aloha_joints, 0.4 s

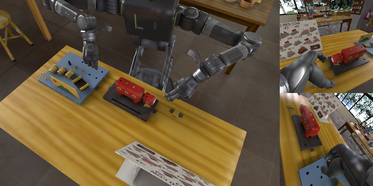R joints 122 68 -102 137 75 -65 50, 410 -193 104, 0 -1 -100, 92 40 0, 14, tips 15 26 124, 15 66 125, 6 44 73, -10 40 65, -21 39 59. L joints 92 76 -73 114 105 -54 31, 471 228 133, -15 -53 -84, -97 26 1, 72, tips 15 -3 125, 23 -90 125, 6 -90 125, -10 -41 66, -21 -39 60. Torso joints 187. Base. Camera 1017 228 900, -53 -15 -83, -29 96 1
[1.604, 1.322, -1.273, 1.981, 1.831, -0.940, 0.541, 0.75, 0.015, -0.003, 0.125, 0.023, -0.090, 0.125, 0.006, -0.090, 0.125, -0.010, -0.041, 0.066, -0.021, -0.039, 0.060, 2.135, 1.183, -1.787, 2.383, 1.306, -1.136, 0.873, 0.14, 0.015, 0.026, 0.124, 0.015, 0.066, 0.125, 0.006, 0.044, 0.073, -0.010, 0.040, 0.065, -0.021, 0.039, 0.059, 0.187, 0.000, 0.000, 0.000]

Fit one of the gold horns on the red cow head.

[1.511, 1.119, -1.332, 1.859, 1.857, -0.714, 0.612, 0.75, 0.015, -0.003, 0.125, 0.023, -0.091, 0.125, 0.006, -0.090, 0.125, -0.010, -0.041, 0.066, -0.021, -0.039, 0.060, 2.070, 1.485, -1.831, 2.262, 1.580, -0.977, 0.087, 0.19, 0.015, 0.022, 0.125, 0.015, 0.070, 0.126, 0.006, 0.043, 0.074, -0.010, 0.040, 0.066, -0.021, 0.039, 0.059, 0.187, 0.000, 0.000, 0.000]
